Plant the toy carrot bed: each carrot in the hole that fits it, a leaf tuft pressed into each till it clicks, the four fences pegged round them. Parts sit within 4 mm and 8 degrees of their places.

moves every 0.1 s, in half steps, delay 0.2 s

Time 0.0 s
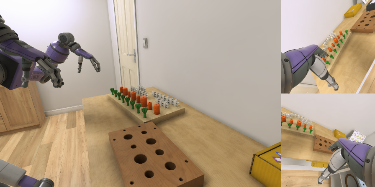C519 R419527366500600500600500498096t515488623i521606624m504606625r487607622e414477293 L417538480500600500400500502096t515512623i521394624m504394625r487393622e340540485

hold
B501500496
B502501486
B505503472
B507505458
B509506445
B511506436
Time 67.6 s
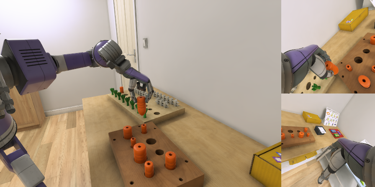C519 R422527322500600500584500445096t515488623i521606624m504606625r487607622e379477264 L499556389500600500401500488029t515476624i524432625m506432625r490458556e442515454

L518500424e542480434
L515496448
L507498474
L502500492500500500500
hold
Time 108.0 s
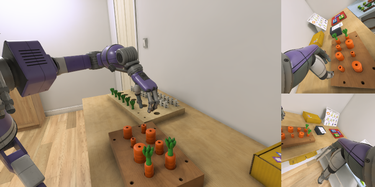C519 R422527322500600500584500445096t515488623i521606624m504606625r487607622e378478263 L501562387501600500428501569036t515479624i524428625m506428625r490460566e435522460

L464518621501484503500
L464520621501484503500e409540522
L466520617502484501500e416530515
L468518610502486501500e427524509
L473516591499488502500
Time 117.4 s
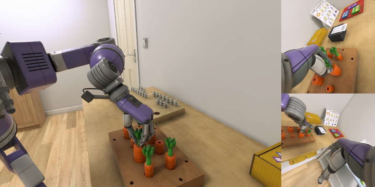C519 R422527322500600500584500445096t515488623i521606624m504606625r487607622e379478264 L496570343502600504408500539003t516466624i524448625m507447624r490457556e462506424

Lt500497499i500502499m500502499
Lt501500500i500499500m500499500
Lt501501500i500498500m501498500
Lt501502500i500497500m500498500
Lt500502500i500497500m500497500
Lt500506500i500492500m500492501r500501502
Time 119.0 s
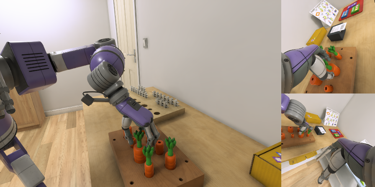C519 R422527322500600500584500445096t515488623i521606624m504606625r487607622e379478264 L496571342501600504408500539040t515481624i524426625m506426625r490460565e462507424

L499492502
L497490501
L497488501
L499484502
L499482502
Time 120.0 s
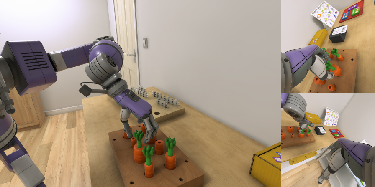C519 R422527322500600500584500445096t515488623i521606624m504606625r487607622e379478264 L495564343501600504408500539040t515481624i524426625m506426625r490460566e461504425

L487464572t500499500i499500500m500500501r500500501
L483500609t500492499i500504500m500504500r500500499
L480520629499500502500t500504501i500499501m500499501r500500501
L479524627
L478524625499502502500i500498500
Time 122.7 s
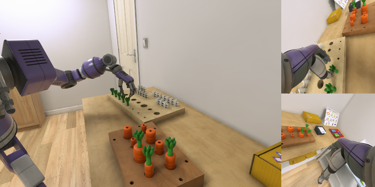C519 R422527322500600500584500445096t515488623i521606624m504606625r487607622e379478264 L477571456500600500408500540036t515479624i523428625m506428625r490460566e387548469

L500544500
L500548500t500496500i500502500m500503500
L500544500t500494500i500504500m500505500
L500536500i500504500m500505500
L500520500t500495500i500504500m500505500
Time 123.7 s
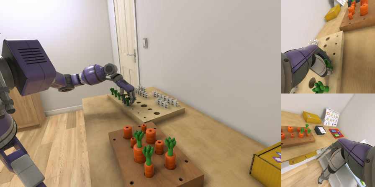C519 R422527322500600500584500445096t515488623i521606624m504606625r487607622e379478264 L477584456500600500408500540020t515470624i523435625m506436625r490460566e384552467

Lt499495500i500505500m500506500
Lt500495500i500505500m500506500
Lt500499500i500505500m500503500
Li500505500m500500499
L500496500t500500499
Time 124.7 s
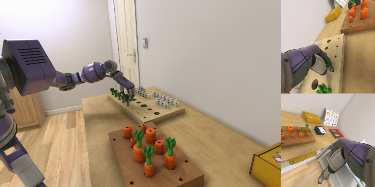C519 R422527322500600500584500445096t515488623i521606624m504606625r487607622e379478264 L477578455500600500408500540005t515464624i524443625m506444626r490460564e385551467

L539470378t501488496i499506498m500508496r500500497e570470508
L541472371t501487495i499506498m500509496e584464504
L544472370t501485495i499507498r500500497
L542474373500498500500
L541472371r500499497
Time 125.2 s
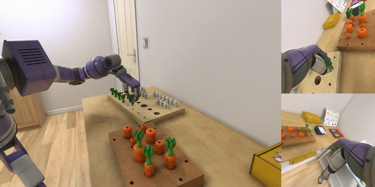C519 R422527322500600500584500445096t515488623i521606624m504606625r487607622e379478264 L487570425500600500408500540004t516463624i524444625m506445626r490460560e401544470

L541472371i498506498
L541472371
L542472373m499509495r500499499
L542472373
L541472375
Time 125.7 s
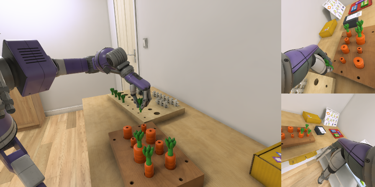C519 R422527322500600500584500445096t515488623i521606624m504606625r487607622e379478264 L498562390500600501408499540004t516463625i524444625m507445626r490459557e430527463

L540472377498498499500t500486495r499499499
L535476388e564442406
L531478402e550462414
L525484424
L517488449
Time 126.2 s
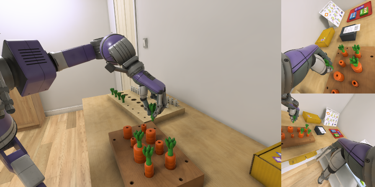C519 R422527322500600500584500445096t515488623i521606624m504606625r487607622e379478264 L508555358500600501408499539004t516463625i524444625m506445626r489457555e453505439

L508494475t499488496i499505498m500508496
Lt499490497i499504499m500507497
hold
hold
Li499504498
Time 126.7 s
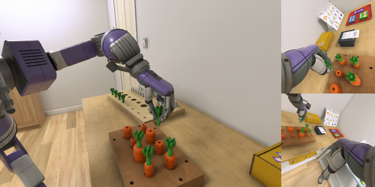C519 R422527322500600500584500445096t515488623i521606624m504606625r487607622e379478264 L511553349500600500408500539004t516464625i524444625m507445626r489457555e459500428

hold
hold
L500518500501500498500t499488496m499508496
L499536502503500495500
L499554502503500490500
L500560500503500490500t500488496i499505499m499509496
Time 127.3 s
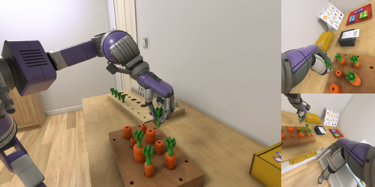C519 R422527322500600500584500445096t515488623i521606624m504606625r487607622e379478264 L512556349501600501408501539004t515464625i524444625m506445626r489457555e459501428

L499554502503500495500t500487496
L498542499i499505498
L500530500
L500524500
L500514500
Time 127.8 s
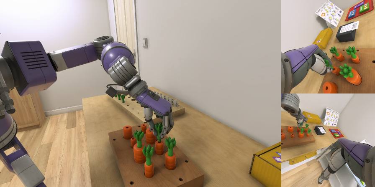C519 R422527322500600500584500445096t515488623i521606624m504606625r487607622e379478264 L511569350506600503408504539004t515464625i524444625m505445626r489457555e460504427

Lm500509495
L500500500t500486495i499505498
hold
L500502500t500483494i498507498m500511494
L500508500t500480492i498509497m499513493
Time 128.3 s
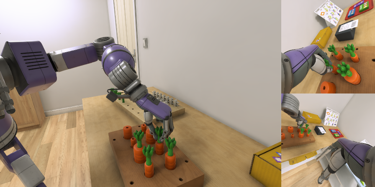C519 R422527322500600500584500445096t515488623i521606624m504606625r487607622e379478264 L511571350506600503408504539004t515463625i524444625m506445626r489457555e460505427

L500516500t500479492
L500522500
L501530503
L501536503
L501540503t503479492m501508497
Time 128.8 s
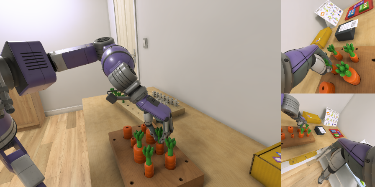C519 R421527322500600500584500445096t515488623i521606624m504606625r487607622e379478264 L511572349507600503408505539001t514462624i524445625m504448624r489457555e461506426

L501538503
L501536503
L501522503
L501508503
L501494503
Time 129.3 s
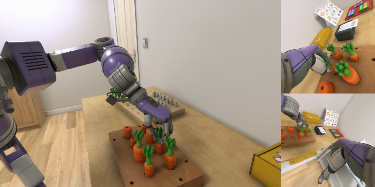C519 R421527322500600500584500445096t515488623i521606624m504606625r487607622e379478264 L511573349507600502408506539000t514462624i524445625m505450623r489457555e461506426

L502484501
L500484500t502481492i497511496m500508496
Le500506504
L500498500
hold
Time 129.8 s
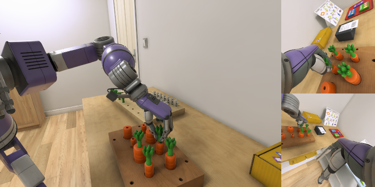C519 R422527322500600500584500445096t515488623i521606624m504606625r487607622e379478264 L511571349506600503408504539000t516461624i524443626m505450624r489457555e460505427

hold
hold
hold
L500510500t501471485i496518492m500511493r500500501
L500518500t501473487i497516493
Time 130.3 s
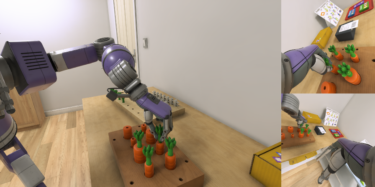C519 R422527322500600500584500445096t515488623i521606624m504606625r487607622e379478264 L512571350506600503408504539000t516461624i524442626m505450624r489457555e460506427

Lt500491497i499506498m500503499r501500500
Lt501502500i500499500m501497502r500500499
Lt501503501i499498501m500495502
Lt500503500i499498500m500495501
Lt500503500i499498500m500494501
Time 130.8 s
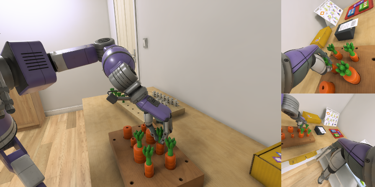C519 R422527322500600500584500445096t515488623i521606624m504606625r487607622e379478264 L511573350506600503408504539000t516461624i525441626m505452623r490457555e461507427

Lt500506500i499496499m500489502r500501502
Lt500511501i499490499m501480502r500501505
Lt499516501i499485499m501477501r501502508
Li500490500m501485501r501502507
Lr500501505
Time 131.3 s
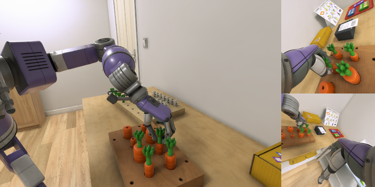C519 R422527322500600500584500445096t515488623i521606624m504606625r487607622e379478264 L512573350506600503408504539021t516470624i524433625m505436625r489458558e461507427

Lm501499500r500500503
Lr500500502
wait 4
L501498498
L503496499
L503492499
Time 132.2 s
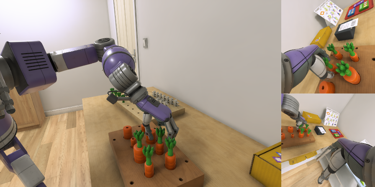C519 R422527322500600500584500445096t515488623i521606624m504606625r487607622e379478264 L512573350506600503408504539040t515481625i524425625m506425625r490460566e461507427

L501488498
L501486498
L500486500
L500484500
L500480500
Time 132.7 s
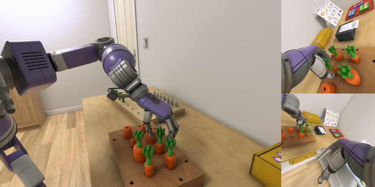C519 R422527322500600500584500445096t515488623i521606624m504606625r487607622e379478264 L512570349506600503408504539040t515481625i524425625m506425625r490460566e460506427

L500470500
L500460500
L497460501
L496466502
L497480501
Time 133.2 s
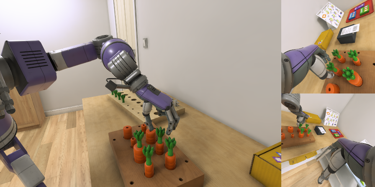C519 R422527322500600500584500445096t515488623i521606624m504606625r487607622e379478264 L512563349506600503408505539040t515481625i524425625m506425625r490460566e460503427

hold
hold
L500500500t500496500i500503500m500502501
Lt500494500i500505500m500504501
Lt500494500i500505500m500505500
Lt500495500i500505500m500506500
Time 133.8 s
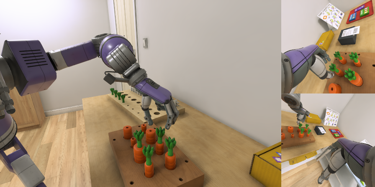C519 R422527322500600500584500445096t515488623i521606624m504606625r487607622e379478264 L511559349506600503408504539037t515479625i524427626m506426625r490460566e459502428

Lt500495500i500505500m500506500
Lt500495500i500505500m500505500
Lt500495500i500506500m500506500
Lt500495500i500506500m500506500
Lt500495500i500506500m500506500
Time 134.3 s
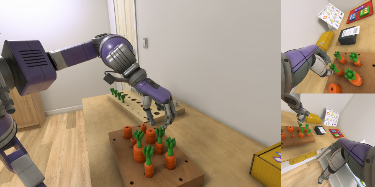C519 R422527322500600500584500445096t515488623i521606624m504606625r487607622e379478264 L511559349506600503408504539021t515471625i524435626m506435626r490460566e459502428

Lt500495500i500506500m500506500
Lt500494498i500503499m500503498
Lt501482494i498509497m499509496r500500498
Lt500496499i500503499m500503499r500499500
Lt501489496i499506498m500506498r500500498
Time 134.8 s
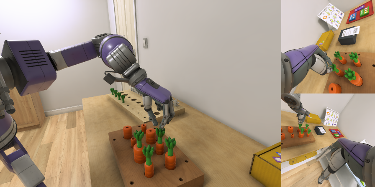C519 R422527322500600500584500445096t515488623i521606624m504606625r487607622e379478264 L511559349506600503408504539004t515462624i524443625m506443625r490460566e459502428

Lt501490496i499506498m500505498r500500497
Lt499506502i500498501m500497502r500500501
Lm500496502
Lr500500503
hold
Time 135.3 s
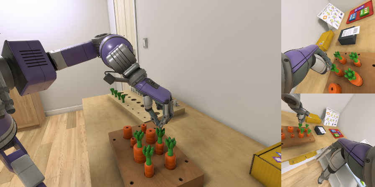C519 R422527322500600500584500445096t515488623i521606624m504606625r487607622e379478264 L511559349506600503408504539000t515457623i523446625m506446624r490460564e459502428

hold
L500498500
hold
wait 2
L500508500
L500514500
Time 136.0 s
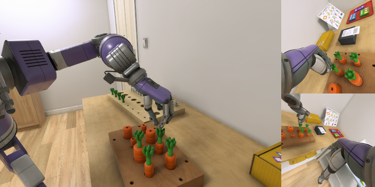C519 R422527322500600500584500445096t515488623i521606624m504606625r487607622e379478264 L511559349506600503408504539003t514462624i523444625m506444625r490460566e459501428

L500518500
L500518500
L500518500
L499522502t501501500
L501524503i501499500
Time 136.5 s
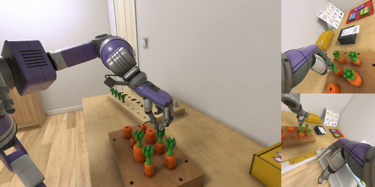C519 R422527322500600500584500445096t515488623i521606624m504606625r487607622e379478264 L511561349507600503408505539003t514462624i523444625m506444625r490460566e459502428

hold
hold
Lt501500500
Lt502494498i499502499m500503499r500500499
L500530504t502487496i499505499m500506498r500500497
L500538504t503482493i498508497m499508496
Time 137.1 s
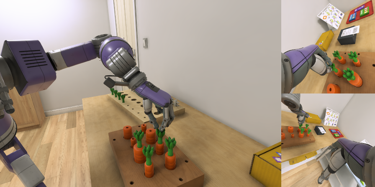C519 R421527322500600500584500445096t515488623i521606624m504606625r487607622e379478264 L512561349507600502408506539003t514462624i524445625m506444625r490460566e459502428

L500544504t503482493i498508497m499507496r500500497
L500548504t503486495i499506498m499504498r500500497
L500550507t503488496i499505498m500502499
L500548507t503490497m500501500r500500497
L500538507t503492498i499504499r500499497
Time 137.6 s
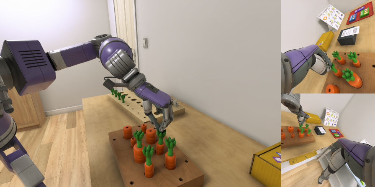C519 R421527322500600500584500445096t515488623i521606624m504606625r487607622e379478264 L511562348509600501408507539000t513458622i523445624m505449623r490460561e459503428

L500526507t503494498i499504499m501500500
L502512508t503495498i500503499r500499497
L500500507t503497499m500499500r500499498
L500490504t502498500i500501500
L499480502t501499500m500499500r500499500
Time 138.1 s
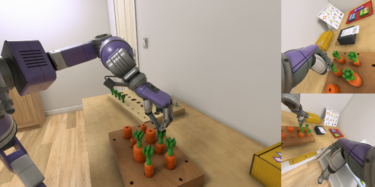C519 R422527322500600500584500445096t515488623i521606624m504606625r487607622e379478264 L511562349507600502408505539000t514458622i523446624m507448623r490458557e459502428

L500482500t500505501i500495501m500495501r500500502
Lt500514502i500488501m500487502r500501505
Lt500520502i500483501m500483502r500502508
Lt500517501m500486501r500502507
Li500492500r500501505
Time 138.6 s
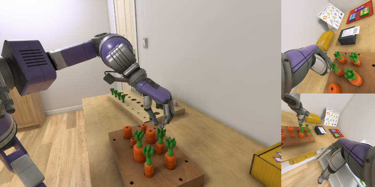C519 R422527322500600500584500445096t515488623i521606624m504606625r487607622e379478264 L511559349506600503408504539012t515465624i523439625m506438625r490459560e459501428

hold
hold
hold
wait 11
L502508501496500507500
L504520500493500512500
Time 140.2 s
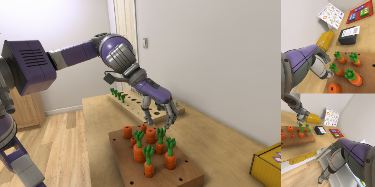C519 R422527322500600500584500445096t515488623i521606624m504606625r487607622e379478264 L511559349506600503408504539036t515479624i523428625m506428625r490460566e459501428

L504538500494500510500e504520500
L502552501t500496500i500502500m500503500e505522499
L500552500t500494500i500505500m500505500e507524497
L500542500t500494500m500505500e505514496
L500524500t500495500i500505500m500505500e503506495
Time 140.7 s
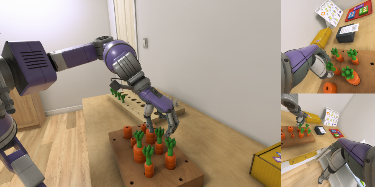C519 R422527322500600500584500445096t515488623i521606624m504606625r487607622e379478264 L512568349500600500408500539033t515477624i523428625m506429626r490460566e460504428

L500510500t500496500i500505500m500505500e502504497
Lt500496500i500505500m500505500
Lt500496500i500505500m500506500
Lt500496500i500505500m500506500
Lt500496500i500505500m500506500
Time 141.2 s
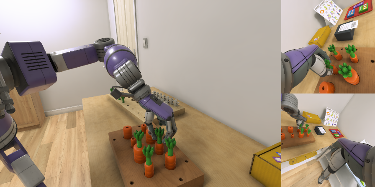C519 R422527322500600500584500445096t515488623i521606624m504606625r487607622e378478264 L512572349500600500408500539019t515470624i524436625m506436626r490460566e460506427

Lt500495500i500505500m500506500
Lt500495500i500505500m500506500
Lt500499500i500505500m500506500
Lt500496498i500502499m500502498
Lt501490496i499504498m500503497r500499498
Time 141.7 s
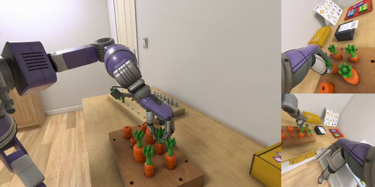C519 R422527322500600500584500445096t515488623i521606624m504606625r487607622e379478264 L512572349500600499408500539006t515465625i524443626m506445626r490460566e460506427

Lt501483494i498505497m500504496r500500497
L500498500i498506498m500506497
L500492500r500500497
L500488500i499507497m499506497r500500497
Lt501487496
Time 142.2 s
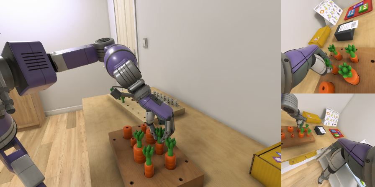C519 R422527322500600500584500445096t515488623i521606624m504606625r487607622e379478264 L512572349500600500408500539004t516463624i523443625m507446625r490460564e460506427

Lr500500497
L500500500
hold
Lr500499497
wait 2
L499504502r500499499
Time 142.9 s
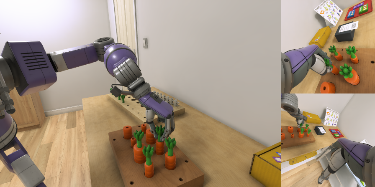C519 R422527322500600500584500445096t515488623i521606624m504606625r487607622e379478264 L512571349500600499408500539003t516463624i524443625m506446625r490459558e460506427

L497508501
L497512501
L497512501t501491497i499506498m500504498r500499500
Lt500497499i500502499m500502499r499500500
Lt500501500i500499500m500499500r500501500
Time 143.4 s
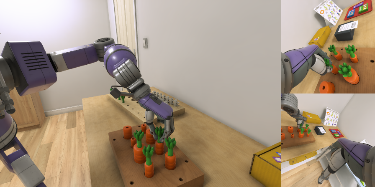C519 R422527322500600500584500445096t515488623i521606624m504606625r487607622e379478264 L511572350500600499408500539003t516463624i524443625m506446625r490458556e460506428

Lt500501500i500499500m500499500r500501500
Lt500502500i500498500m500498500
Lt500502500i500497500m500497500
Lt500506500i500494500m500492500r500500502
L500500500t500511500i499489500m500486500r500501505
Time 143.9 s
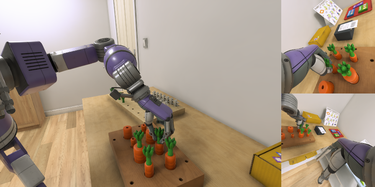C519 R422527322500600500584500445096t515488623i521606624m504606625r487607622e379478264 L511573350500600499408500539008t515465624i524441625m506444625r490458556e460507428

Lt500514500i499487500m500484500r500501507
hold
Lr500500505
hold
hold
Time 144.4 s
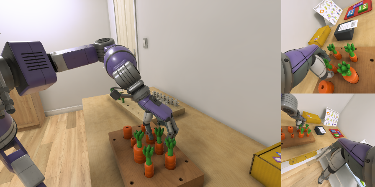C519 R422527322500600500584500445096t515488623i521606624m504606625r487607622e379478264 L511573350500600499408500539038t515479624i523426625m506426625r490459563e460507428

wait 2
L500498500
L500494500
L500490500
L500488500
L500488500
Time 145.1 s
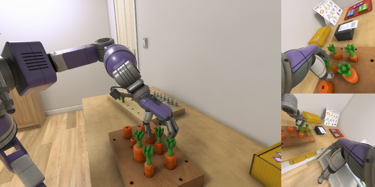C519 R422527322500600500584500445096t515488623i521606624m504606625r487607622e379478264 L511572350500600499408500539040t515481624i523425625m506425625r490459566e460506428

L500486500
L500484500
L500480500
L500470500
L499454502t500498500i500502500m500502500
